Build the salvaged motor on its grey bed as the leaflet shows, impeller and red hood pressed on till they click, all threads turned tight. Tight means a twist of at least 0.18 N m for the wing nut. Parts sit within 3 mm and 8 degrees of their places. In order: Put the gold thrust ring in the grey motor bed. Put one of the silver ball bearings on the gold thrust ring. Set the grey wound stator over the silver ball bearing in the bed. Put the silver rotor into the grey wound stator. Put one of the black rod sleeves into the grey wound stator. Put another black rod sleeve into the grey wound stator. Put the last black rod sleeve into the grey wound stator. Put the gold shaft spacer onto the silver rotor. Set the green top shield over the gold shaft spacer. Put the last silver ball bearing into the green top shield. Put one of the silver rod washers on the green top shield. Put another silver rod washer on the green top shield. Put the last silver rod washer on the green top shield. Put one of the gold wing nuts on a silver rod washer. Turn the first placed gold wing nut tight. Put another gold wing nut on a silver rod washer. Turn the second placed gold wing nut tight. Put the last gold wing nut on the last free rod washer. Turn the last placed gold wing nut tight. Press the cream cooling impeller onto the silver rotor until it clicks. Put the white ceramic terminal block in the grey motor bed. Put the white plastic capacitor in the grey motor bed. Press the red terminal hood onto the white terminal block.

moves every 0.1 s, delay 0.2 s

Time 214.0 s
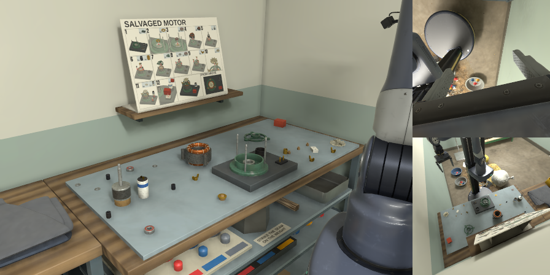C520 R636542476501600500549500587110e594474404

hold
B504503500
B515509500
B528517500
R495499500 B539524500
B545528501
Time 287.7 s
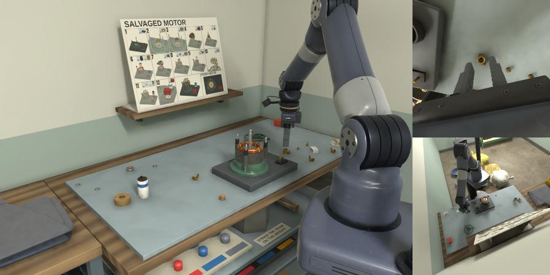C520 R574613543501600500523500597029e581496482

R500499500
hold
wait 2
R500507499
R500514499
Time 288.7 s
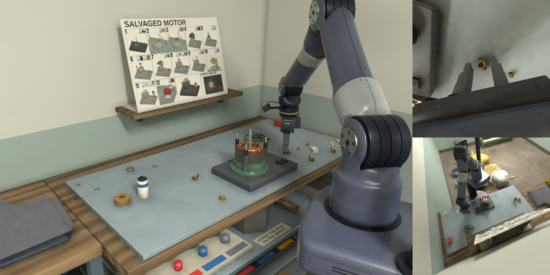C520 R574618543501600500523500597032e581499484

R500500499
R500500499501500500467
hold
hold
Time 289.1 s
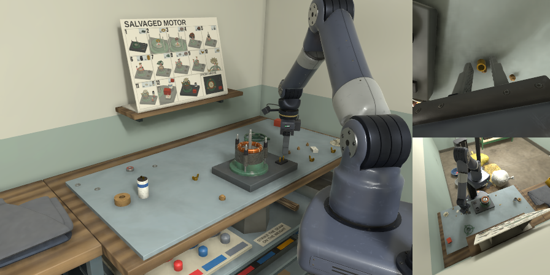C520 R574620543501600500523500597031e581500485

hold
hold
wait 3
R500484499
R498468498
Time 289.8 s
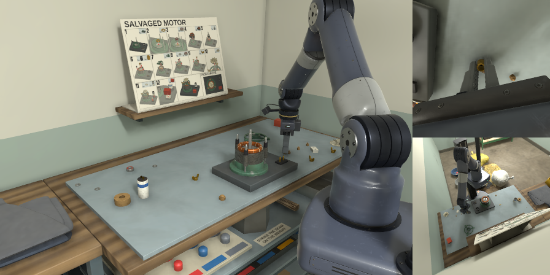C520 R574620543501600501523499597014e581500485

R491462489
R483463480
R476466473
R473471469
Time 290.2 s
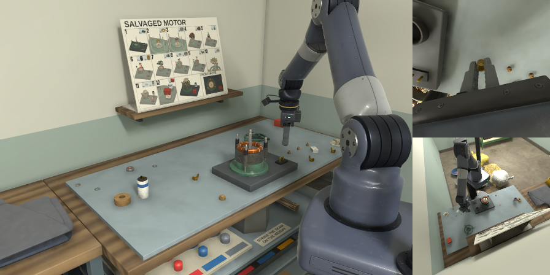C520 R572609541501600501523499597014e581494479

R471474467
R471474467
R472475468
R472474467
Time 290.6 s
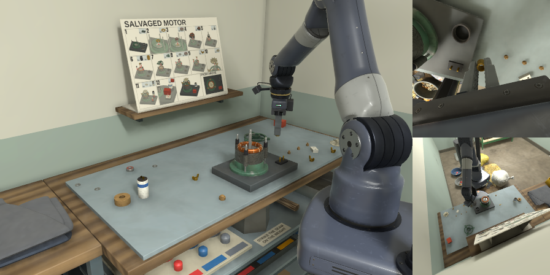C520 R561596528501600502523498597014e577484465

R471474468499500501500
R471474468
R471475467
R472476468
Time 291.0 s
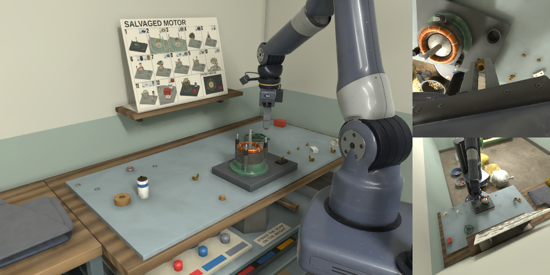C520 R548585514501600502523498597014e576478451

R478486475
R485496483499500500500
R492500492
hold
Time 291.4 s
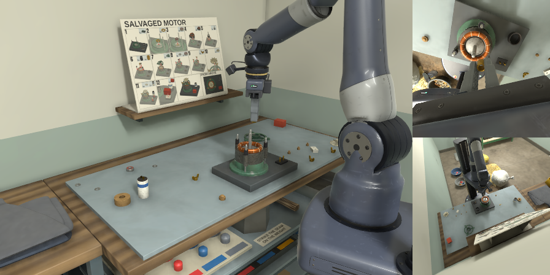C520 R537576501500600501524499597014e576475440

hold
R501500500
hold
hold
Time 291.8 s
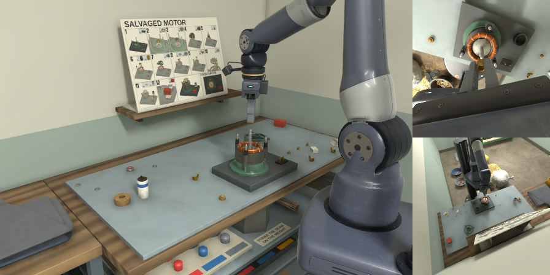C520 R534576499500600501524499597014e576475439

R500506501
R500512501
R500512501
R501509500
R501507500
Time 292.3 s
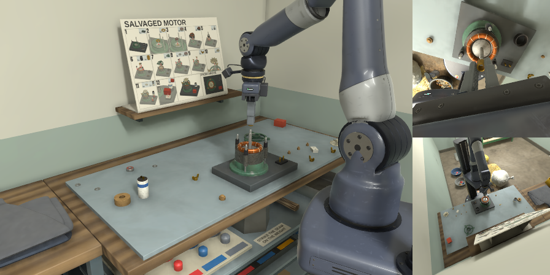C520 R534579499500600500523499597014e575475441

R500507500
hold
hold
hold
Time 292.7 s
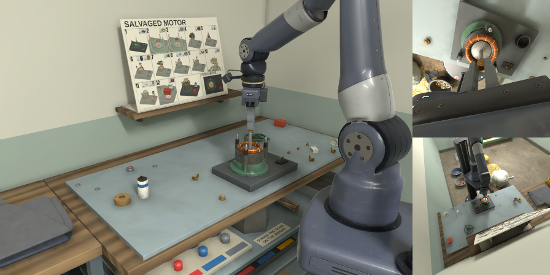C520 R534582500500600501523499597014e574476443

hold
R501510500
R501519500
R501524500
R500523499
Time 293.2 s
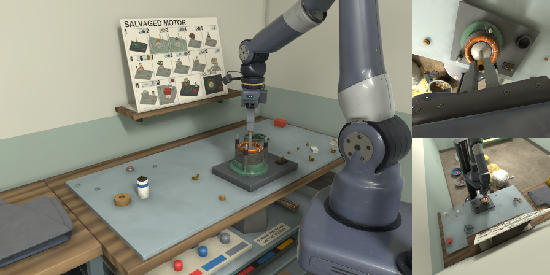C520 R534584500500600501523499597014e573476443

R501522499
R501518500
R501511500
hold
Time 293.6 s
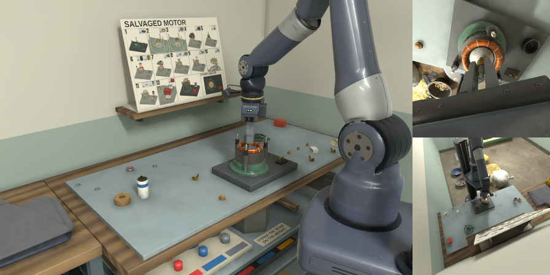C520 R534595499500600500523500597014e569479449

hold
R500500499500500500510
hold
hold
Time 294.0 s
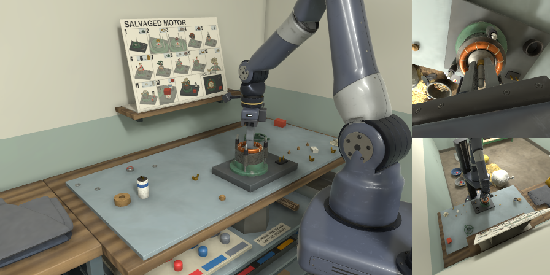C520 R534597500500600501523499597014e568479450

hold
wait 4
R501499501
hold
hold
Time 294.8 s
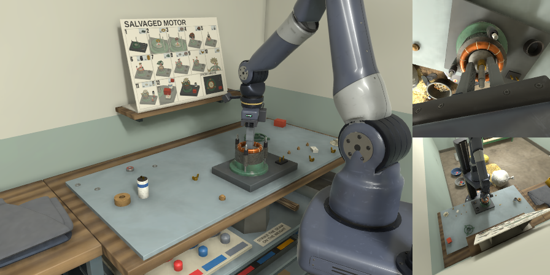C520 R534597499500600501523499597024e568479450

hold
R500484499
R500468500
R501456500
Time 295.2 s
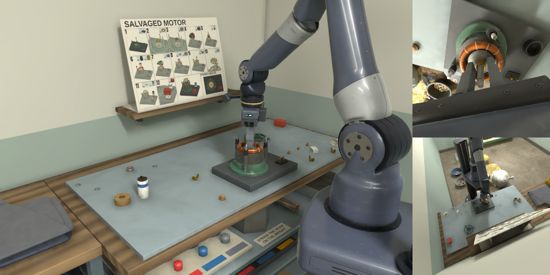C520 R535597500500600500523500597024e568479450

R501454504500500500509
R504468519500501500500
R508486536500502500516
R509502546499502500500
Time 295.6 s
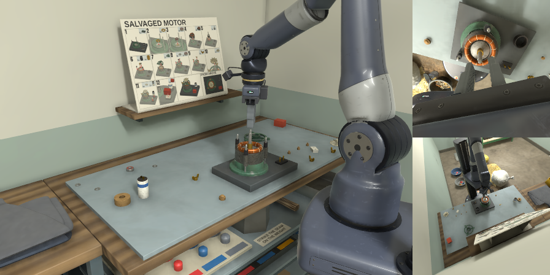C520 R535578501500600501524499597031e574476442

R510511549500502500512
R510517548500503500500
R510520546500503500511
R509523545501502500500
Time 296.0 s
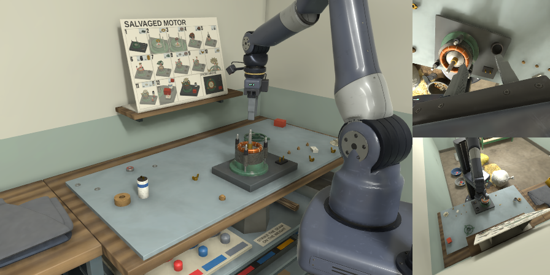C520 R539580521500600500527500596053e572480453

R509524545501502500511
R509524545501502500500
R510524545501503500512
R509523544501503500500
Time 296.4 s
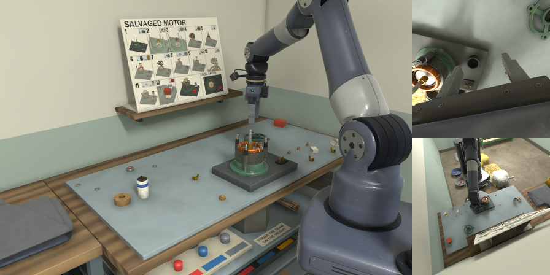C520 R543589541500600500530500595073e570489470

R509524545501502500512
R509524544501502500500
R509524544501503500512
R509523544
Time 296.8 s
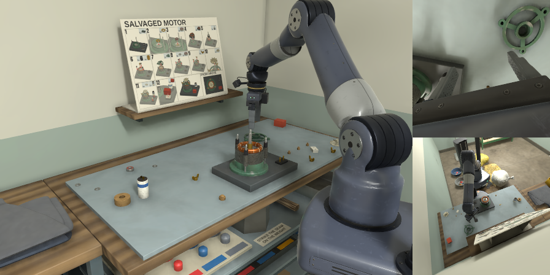C520 R547600560500600500534500594094e569503486

R509523543501502500507
R507521535501502500500
R505518525
R503510513
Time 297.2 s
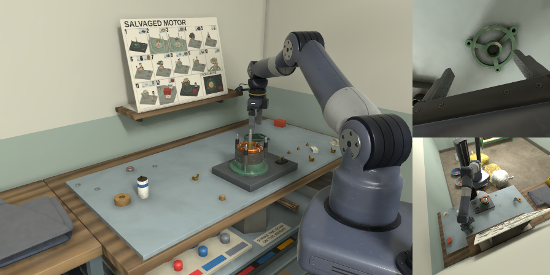C520 R551610579500600500537500593110e569523500

hold
R500499499
hold
hold
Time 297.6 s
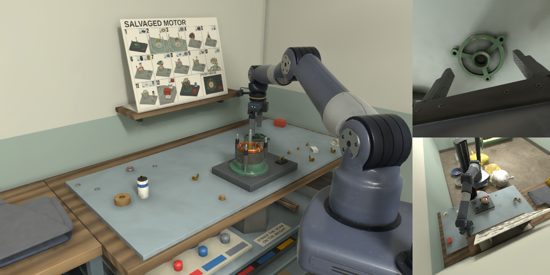C520 R552614584500600501538499593110e570534504

hold
hold
R500498498
hold
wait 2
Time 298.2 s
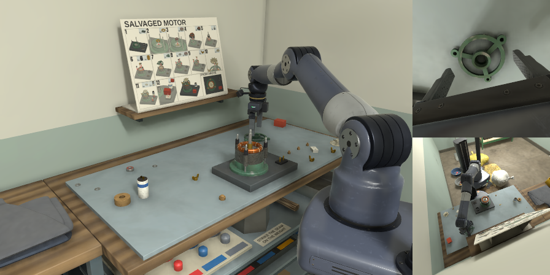C520 R551614584500600501538499593110e570534504

R501506499500501500500
R501514499
R501517499
R501514499
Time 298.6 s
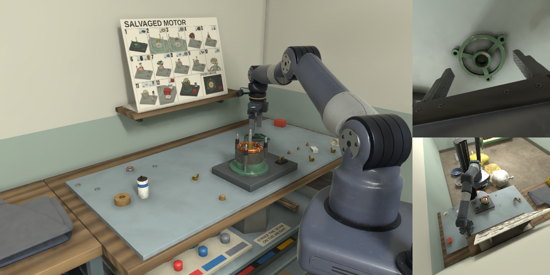C520 R551615584500600501538499592110e570534504

R501507499
hold
R500499499
R500499499500501500460
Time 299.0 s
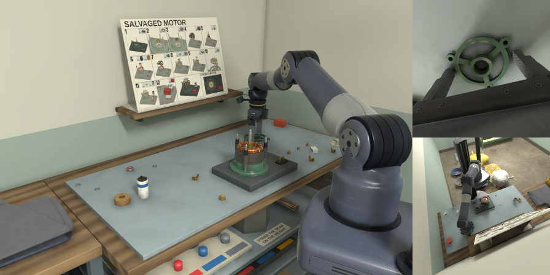C520 R552621584500600501538499592110e570537505

R500499499500500500460
R500499499500500500460
R500499499500500500460
R500499499500500500490
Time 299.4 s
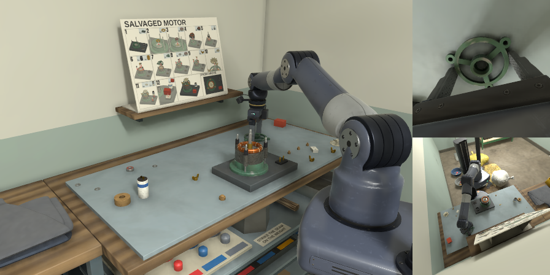C520 R552621584500600501539499592094e570537505

R501499499500500500490
R501499499500500500490
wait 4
R498488488500498500500
R496477476500495500500
R493469467500493500500
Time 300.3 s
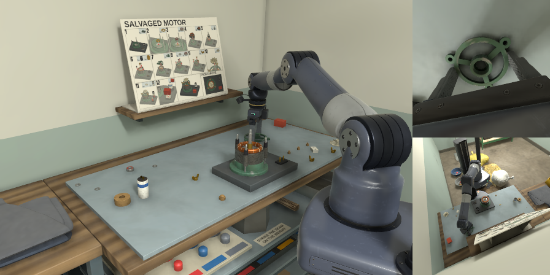C520 R552621584500600500539499592093e570537505

R492469461500492500500
R492469459500492500500
R492469458500492500500
R492469458499491500500
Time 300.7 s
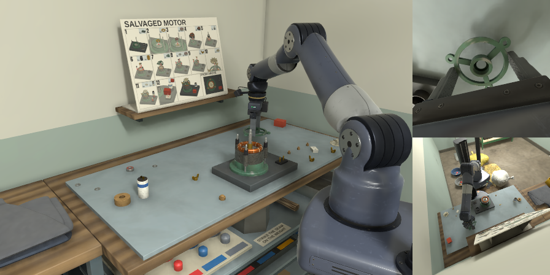C520 R549609569500600501528499596093e569518496

R492469458499491500500
R492470459499492500500
R492469458500492500500
R492470458500491500500
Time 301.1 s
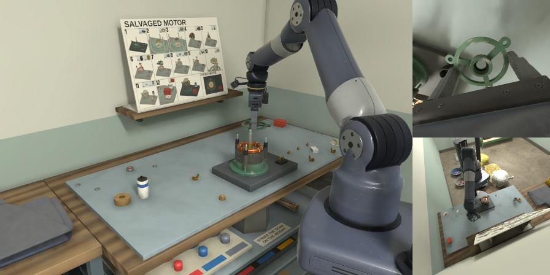C520 R545596552500600501516499599093e569500482

R492470458499491500500
R492471459499491500500
R492472458499491500500
R491478455500491500500
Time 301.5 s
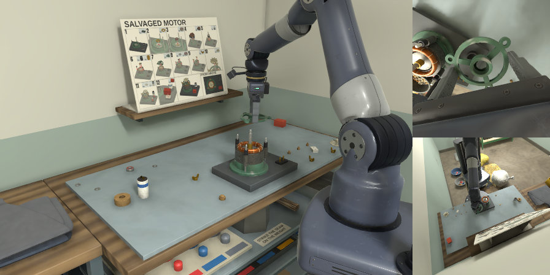C520 R541583534500600501503499600093e570487466

R490487453500491500500
R490495451499491500500
R491502453499492500500
R493509463499494500500
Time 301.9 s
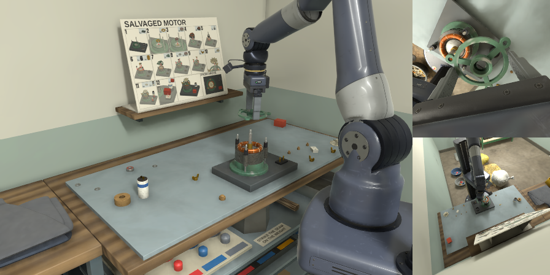C520 R537576514500600501489499599093e573478450

R495513476500496500500
R498509489
R500503496
hold
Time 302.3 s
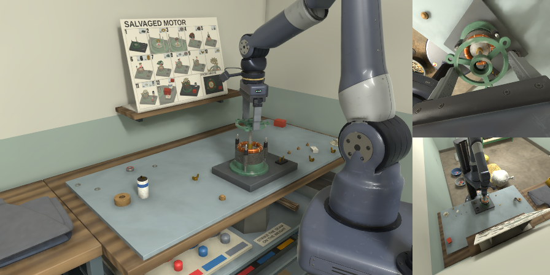C520 R534580500500600501481499598093e574476442

hold
hold
hold
R501500501
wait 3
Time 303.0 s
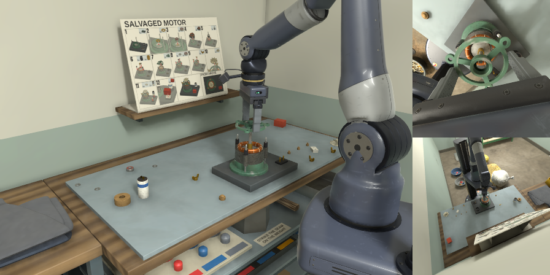C520 R535581500500600501481499598093e574476441

R500509500499499500500
R500518501
R500520501
R501518500
R501513499
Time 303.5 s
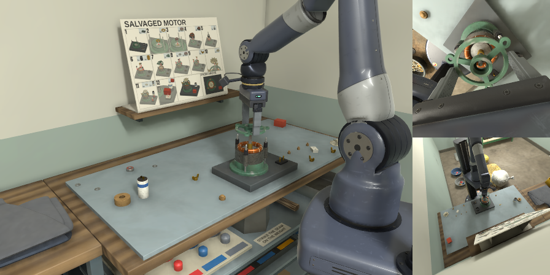C520 R534584500500600500480500598093e573477444

R501509500
R500510500
R501513500
R501509500
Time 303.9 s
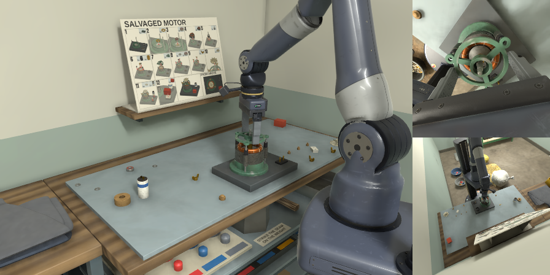C520 R534591500500600500480500598093e571478447

hold
R501503500
hold
R501501500500499500512
